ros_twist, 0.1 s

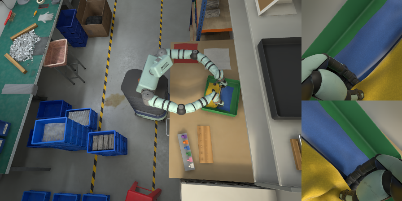R 735 -92 27, -17 0 -99, 99 0 -17, 5, tips 13 30 104, 18 48 105, 3 48 105. L 737 94 27, -17 0 -98, -98 0 17, 5, tips 13 -31 104, 18 -48 105, 3 -49 105. Base. Camera 503 -732 1592, -22 32 -92, 95 28 -13

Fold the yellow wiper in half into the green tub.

right_twist: {linear: {x: 0.004, y: -0.002, z: 0.007}, angular: {x: 0.00, y: 0.00, z: 0.00}}
right_gripper: {position: 0.011}
right_thumb: {thumb_x: 0.001, thumb_y: -0.011, thumb_z: 0.001}
right_index: {index_x: -0.002, index_y: 0.011, index_z: -0.002}
right_middle: {middle_x: 0.004, middle_y: 0.013, middle_z: 0.002}
left_twist: {linear: {x: 0.003, y: 0.002, z: 0.006}, angular: {x: 0.00, y: 0.00, z: 0.00}}
left_gripper: {position: 0.012}
left_thumb: {thumb_x: 0.002, thumb_y: 0.011, thumb_z: -0.004}
left_index: {index_x: 0.000, index_y: 0.000, index_z: 0.000}
left_middle: {middle_x: 0.000, middle_y: 0.000, middle_z: 0.000}
cmd_vel: {linear: {x: 0.000, y: 0.000}, angular: {z: 0.00}}
